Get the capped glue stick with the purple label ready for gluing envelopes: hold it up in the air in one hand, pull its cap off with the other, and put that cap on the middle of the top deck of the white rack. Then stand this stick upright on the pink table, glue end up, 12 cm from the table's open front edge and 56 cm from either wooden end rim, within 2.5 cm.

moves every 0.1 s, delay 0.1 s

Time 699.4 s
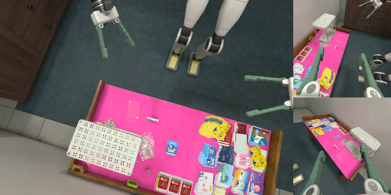C579 R473668330535550421426464444124e428565431 L594655280419559505509505599124e715584317

hold
R500501500 L500501500
R501505501e500504501 L500505501e500505500
R501509502e500509501 L500510502e501510499
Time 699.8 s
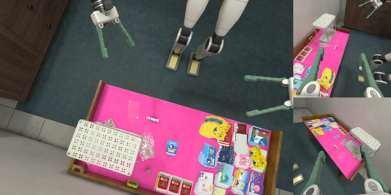C579 R473668330535550421426464444124e428566431 L594655280419559505509505599124e715584317

R501513502501500500500e499512501 L500513502501500500500e501514499
R500514501e499514500 L500514500e502516498
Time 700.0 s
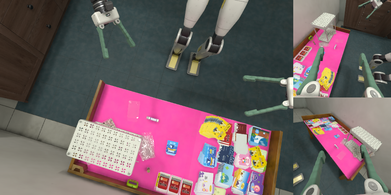C579 R473671331535551421426464444124e428568431 L594658281419559505509504599124e716588317

R500517500e498517500 L500517500e502520498
R500520500e498520499 L500520500e503523499
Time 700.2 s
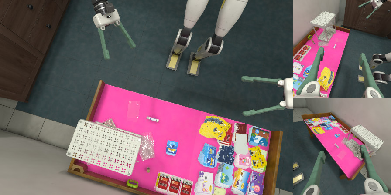C579 R473675331535551422426465443124e428572431 L594662281419559505509504599124e716592316

R499522500e499522499 L500522500e502524499
R500525500e500525500 L501525500e501525499
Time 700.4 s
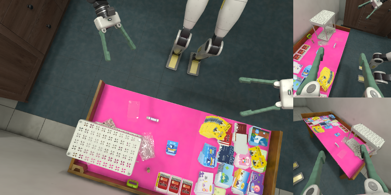C579 R473679331535551422426464443124e428577430 L594667281419559505509504599124e716597316

R500525500e500525500 L500525499e500525499
R500521499e499521499 L500521499e501523499
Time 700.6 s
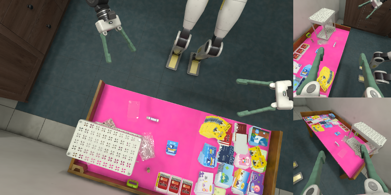C579 R473685332535551422426465443124e428583430 L594673281419559505509504599124e717603316

R499519499e499520499 L500519500e501522499
R500520499e499520500 L500520500e501522499
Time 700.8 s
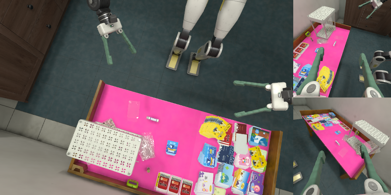C579 R473690331535551422426464443124e427587430 L594677281419559505509504599124e717608316

R500520500e499520500 L500520500e500522499
R500520500e500520499 L500520500e500521499
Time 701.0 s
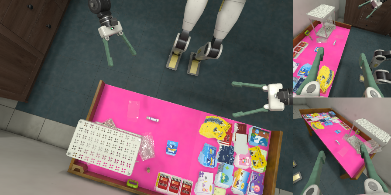C579 R473694331535551422426464443124e427592430 L594682281419559505509504599124e717613315

R500519500e500519499 L500519500e500520499
R500518500e500519500 L499518499e500520499
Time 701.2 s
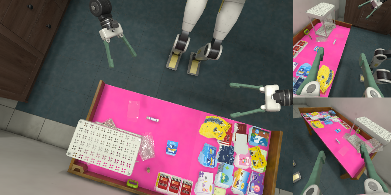C579 R473699331535551422426464443124e427596430 L594686281419559505509504599124e717617315

R500520500e500520500 L500519499e500520499
R500520500e500520499 L500520500e500520500
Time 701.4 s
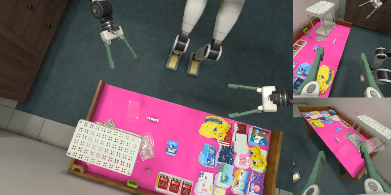C579 R473703331535551422426464443124e427600430 L594690280419558505509504599124e717622315

R500519499e500519499 L500520500e500520500
R499519499e500519499 L500519500e500519499
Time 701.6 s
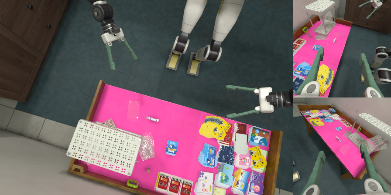C579 R473707331535551422426464443124e427604430 L594695280419558505509504599124e717626315

R500519500e500519499 L500519500e501519499
R500520500e500520499 L500521500e500520500
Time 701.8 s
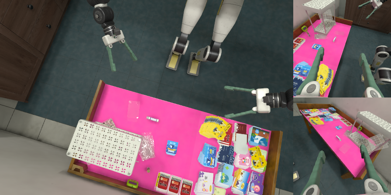C579 R473712331535551422426464443124e427609429 L594699281419558505509504599124e717630315

R500521500e500520499 L500521500e500520500
R500520500e500520499 L500519500e500520499
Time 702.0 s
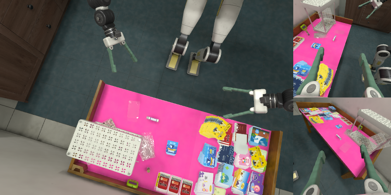C579 R473716331535551422426464443124e427613429 L594704281419558505509504599124e717635315

R499519500e500519499 L500519499e501520499
R499520500e500520499 L500521500e500521499
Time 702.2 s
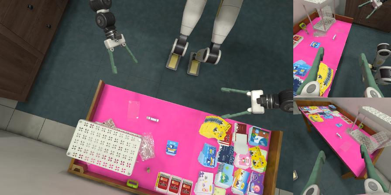C579 R473720331535551422426464444124e427617429 L594708281419559505509504599124e717639315

R500521500e500520499 L500520500e500521499
R501521500e500521499 L500521500e500521499
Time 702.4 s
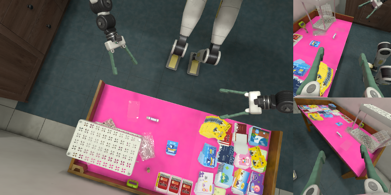C579 R473725331535551422426464443124e427622429 L594713280419559505509504599124e718644314

R500521499e500521499 L500522500e500521499
R500520500e500520498 L500520500e501521499
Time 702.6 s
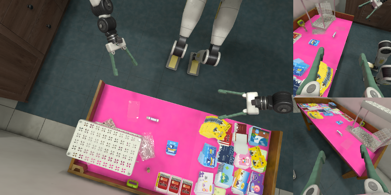C579 R473730331535551422426464444124e427626429 L594717281419559505509504599124e718648314

R500520500e499520498 L500519499e501521499
R500520500e499520498 L500520499e501521498
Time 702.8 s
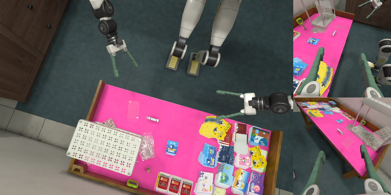C579 R473734331535551422426464444124e427631428 L594721280419558505509504599124e718653314

R500522500e499521498 L500522500e501522498
R500522500e499522497 L500522500e501522498
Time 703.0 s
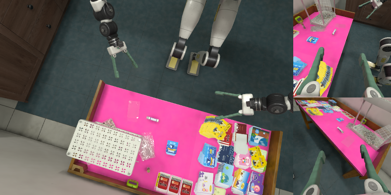C579 R473739331535551421426464444124e427635428 L594726280419558505509504599124e718658314

R500521500e499521497 L500522500e501522499
R500520499e499520498 L500520499e501521499
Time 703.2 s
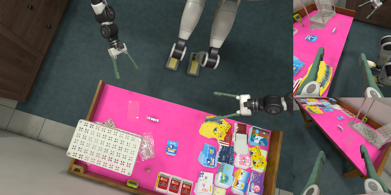C579 R473744331535551422426464443124e426640427 L594731280419558505509504599124e718663313

R500519499e499519498 L500519500e501521498
R500520500e499520497 L500520500e502521498
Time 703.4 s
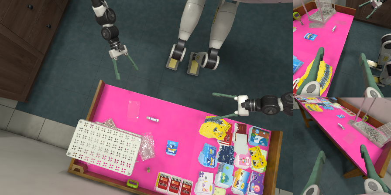C579 R473748331535551422426464443124e426644427 L594735280419559505509504599124e719667313

R499520500e498520497 L499520500e502522498
R500519500e498519497 L499518499e502522498
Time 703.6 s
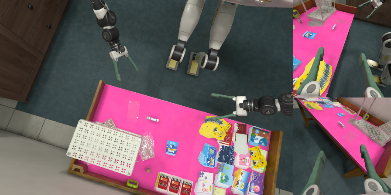C579 R473753331535551422426464443124e426648426 L594740280419559505509504599124e719672312

R500516500e497517496 L500516499e503520498
R500513499499500500500e497514496 L500513500499500500500e503518498
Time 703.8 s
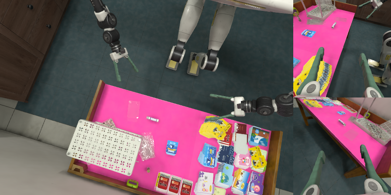C579 R473757331535551422426464444124e425652425 L594744280419558505509504599124e719677312

R500510499e498511498 L500510500e502513499
R500506500e499507500 L500506500e501508500
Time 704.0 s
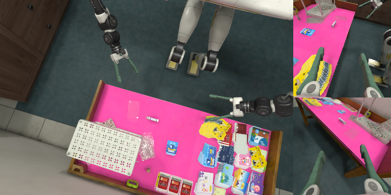C579 R473759330535551421426464444124e424654425 L594746280419559505509505599124e720680312

hold
hold
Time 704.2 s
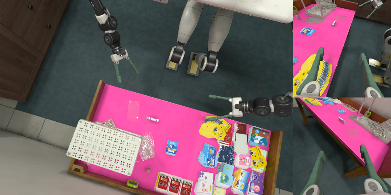C579 R473760330535551421426464444124e424655425 L594747280419559505509505599124e720681312

hold
hold
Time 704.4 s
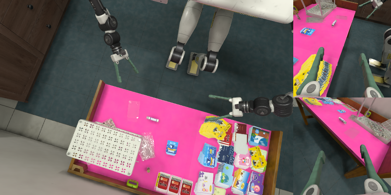C579 R473760330535551421426464444124e424655425 L594747280419559505509505599124e720681312

hold
R506499488503497501490
R511497476506494501475
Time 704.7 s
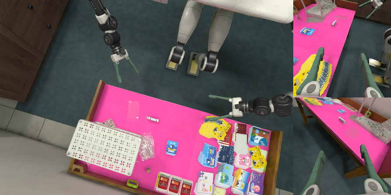C579 R473760330535551422426464443124e424655424 L594747280419559505509505599124e720681312

R515495467508491502500
R518495462510490502466
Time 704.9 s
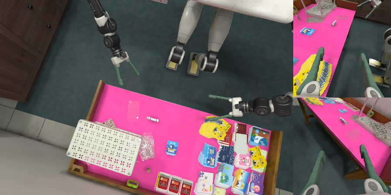C579 R476759324539555426429466438110e423656421 L594747280419559505509505599124e720681312

R518495461510490502500
R518494463510490502477
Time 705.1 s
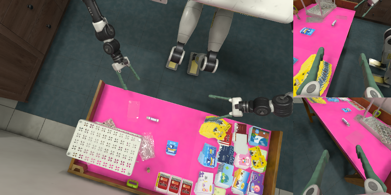C579 R480758315543561433435470430083e423660416 L594747280419559505509505599124e720681312

R517494464510489502500
R517494463510489502500
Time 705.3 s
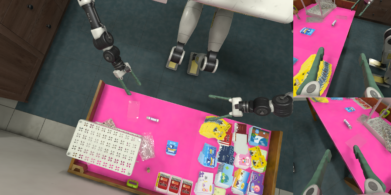C579 R484757306547566441441474424069e424665409 L594747280419559505509505599124e720681312

R517495463511490502484
R518496464511490502500
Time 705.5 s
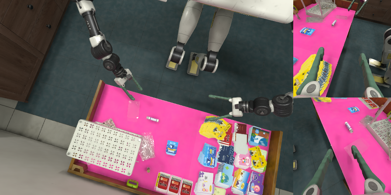C579 R488755298551570450448479418064e426671399 L594747280419559505509505599124e720681312

R517497463510490502500
R518499461510490503500
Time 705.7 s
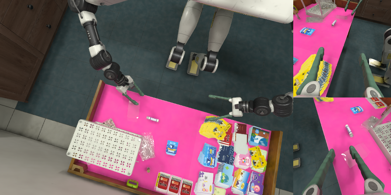C579 R492754290553574459454485413050e429676386 L594747280419559505509505599124e720681312

R519502460511489503500
R518505464510489503500
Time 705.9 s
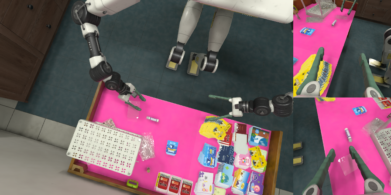C579 R496754281555578469461490408050e433679369 L594747280419559505509505599124e720681312

R515508470509491502500
R511508478506495502500
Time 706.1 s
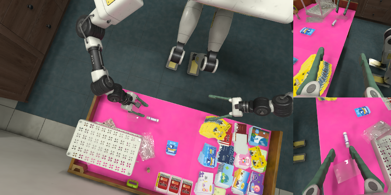C579 R500756273556580479469497405050e439679355 L594747280419559505509505599124e720681312

R507507484
R504505491
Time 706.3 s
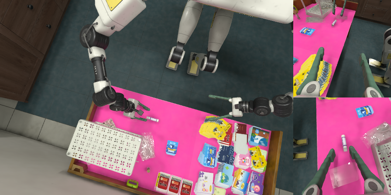C579 R502757269556582484472500404050e443678350 L594747280419559505509505599124e720681312

R502503496
R501501498
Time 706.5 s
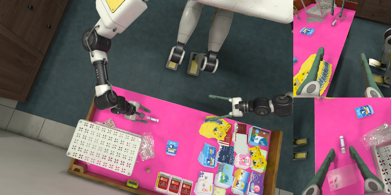C579 R502758267555582484472500404050e443679348 L594747280419559505509505599124e720681312

hold
R499501500500500500500
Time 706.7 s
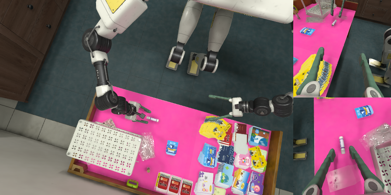C579 R503758267555582484472500404050e444679348 L594747280419559505509505599124e720681312

hold
R500500500
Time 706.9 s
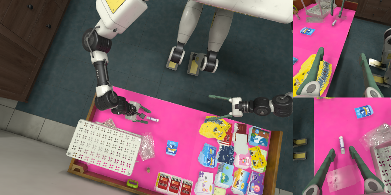C579 R502759267555582484472500404050e444679348 L594747280419559505509505599124e720681312

hold
R500500500500500500497
R502505499
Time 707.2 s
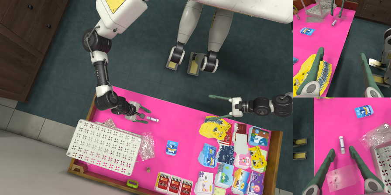C579 R502758267555582484472500404050e444679348 L594747280419559505509505599124e720681312

R505512498500500500494
R506516499
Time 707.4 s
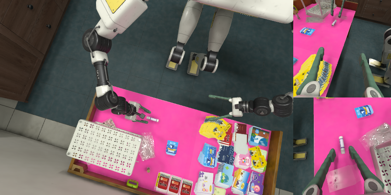C579 R503760267555582484472500404045e445680348 L594747280419559505509505599124e720681312

R505517499
R503515499
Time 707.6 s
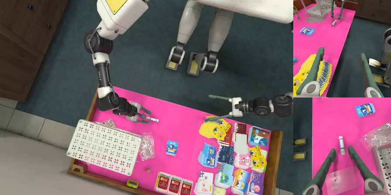C579 R504764266555582484472500404043e446681347 L594747280419559505509505599124e720681312

R501512500
R501507500
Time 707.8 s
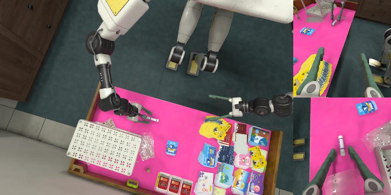C579 R505767266555582484472500404043e447682347 L594747280419559505509505599124e720681312

hold
hold
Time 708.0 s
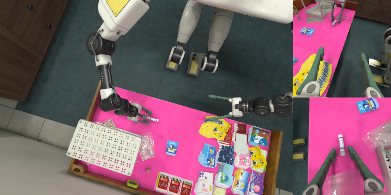C579 R505768266555582484472500404043e448682347 L594747280419559505509505599124e720681312

R500500500500500500460
R500500500500500500460
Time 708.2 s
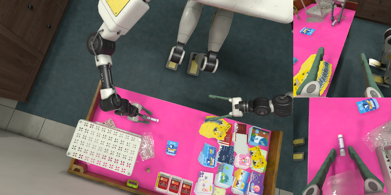C579 R505768266555582484472500404042e448682347 L594747280419559505509505599124e720681312

R499500500500500500460
R500500500500500500468
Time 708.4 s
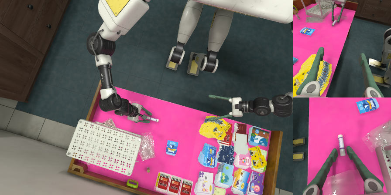C579 R505768266555582484472500404019e448682347 L594747280419559505509505599124e720681312

hold
hold
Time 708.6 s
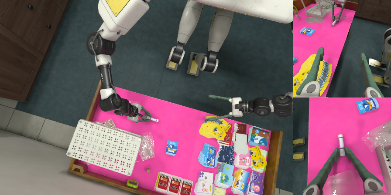C579 R505768266555582484472500404017e448682347 L594747280419559505509505599124e720681312

hold
hold
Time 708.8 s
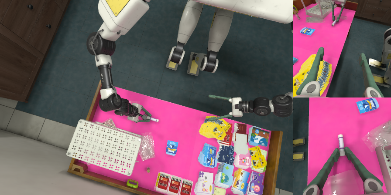C579 R505768266555582484472500404017e448682347 L594747280419559505509505599124e720681312

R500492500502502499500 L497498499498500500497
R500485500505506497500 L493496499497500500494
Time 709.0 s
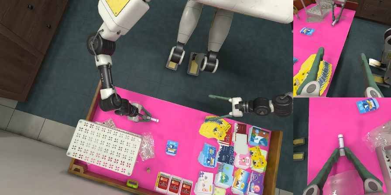C579 R505767266555582484470501404017e447682347 L594747280419559504509506599124e720681312

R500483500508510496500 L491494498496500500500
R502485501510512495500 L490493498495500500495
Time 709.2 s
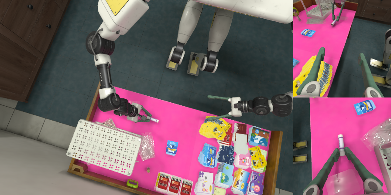C579 R505763266557581484463508407018e447681347 L592746279419559502509509599118e719681311

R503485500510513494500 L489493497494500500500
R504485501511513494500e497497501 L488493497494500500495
